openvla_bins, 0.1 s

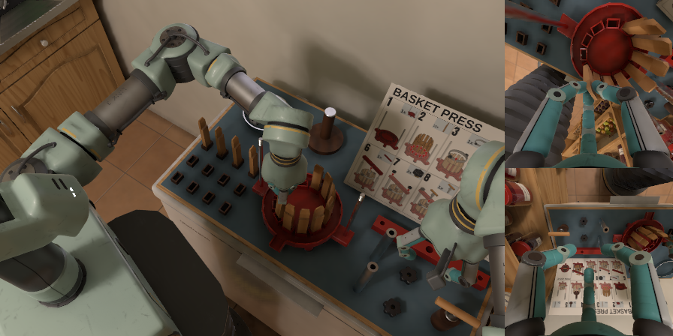R 285 139 643, 3 52 85, -43 -76 48, 44, tips 0 -30 146, 26 15 146, -26 15 147. L 67 54 897, 3 52 85, 90 -38 20, 5, tips 0 13 148, 8 -5 148, -7 -5 147. Base. Camera 990, -3 -52 -85

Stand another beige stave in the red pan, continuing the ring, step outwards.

128 128 128 128 128 128 79 128 128 128 128 128 128 128 128 128 127 130 129 128 129 127 0 128 128 128 128 128 128 128 128 128 128 128 128
